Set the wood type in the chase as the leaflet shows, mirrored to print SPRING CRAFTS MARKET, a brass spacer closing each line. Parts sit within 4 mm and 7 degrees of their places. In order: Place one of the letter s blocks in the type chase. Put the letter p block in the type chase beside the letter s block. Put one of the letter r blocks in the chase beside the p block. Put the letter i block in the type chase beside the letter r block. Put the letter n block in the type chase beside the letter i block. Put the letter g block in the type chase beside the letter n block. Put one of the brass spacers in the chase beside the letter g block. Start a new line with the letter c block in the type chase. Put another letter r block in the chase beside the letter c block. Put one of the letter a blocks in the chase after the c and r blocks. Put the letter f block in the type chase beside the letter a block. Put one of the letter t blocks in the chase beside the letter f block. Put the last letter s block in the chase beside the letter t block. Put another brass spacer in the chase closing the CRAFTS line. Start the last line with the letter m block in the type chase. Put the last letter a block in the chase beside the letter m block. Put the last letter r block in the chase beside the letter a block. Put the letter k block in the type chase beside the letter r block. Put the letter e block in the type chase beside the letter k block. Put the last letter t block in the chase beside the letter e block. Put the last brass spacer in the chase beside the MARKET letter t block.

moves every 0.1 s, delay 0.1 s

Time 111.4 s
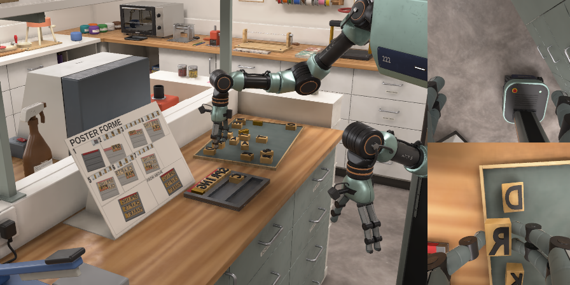C521 R504672697496600501537500593026t500478645i512521647m488520647e584617716 L583663526500600500459500591126t500575645i512426647m488426647e652629556

R508499434501504502500
R508499436501504502500
R508500436501504502500
R508500438501504503500
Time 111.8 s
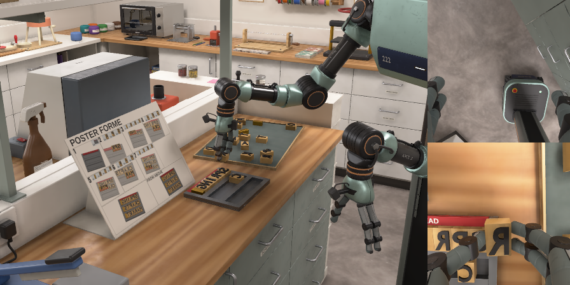C521 R507673669493600503543500590026t500478645i512521647m488520647e586624694 L583663526500600500459500591126t500575645i512426647m488426647e652629556

R508499441501503503500
R507499451501503502500
R506499460
R504500472500502501500
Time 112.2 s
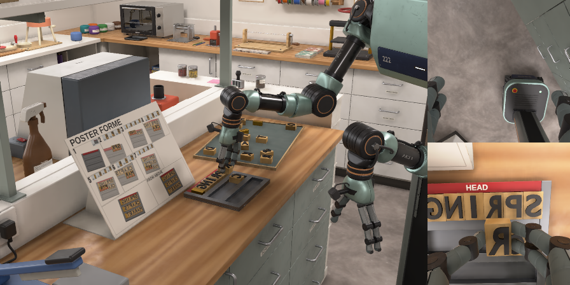C521 R509673644490599505548500588026t500478645i512521647m488520647e588624673 L583663526500600500459500591126t500575645i512426647m488426647e652629556

R503500483
R502499493
R501499498
hold
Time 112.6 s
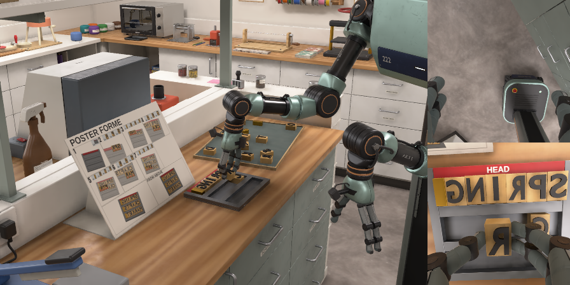C521 R511673636489599506549500587026t500478645i512521647m488520647e589623666 L583663526500600500459500591126t500575645i512426647m488426647e653629556

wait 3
R501499502
R500499503
hold
hold
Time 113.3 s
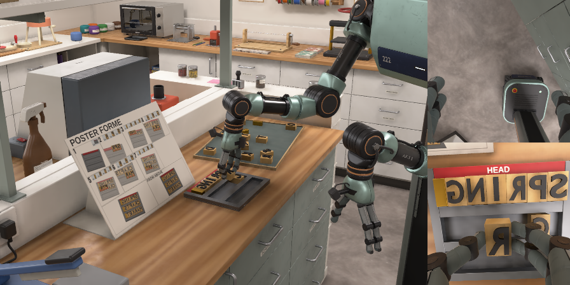C521 R510673636489599505549501587026t500478645i512521647m488520647e589623666 L583663526500600500459500591126t500575645i512426647m488426647e653629556

hold
R502502501501499500500
R503505502
R503510501
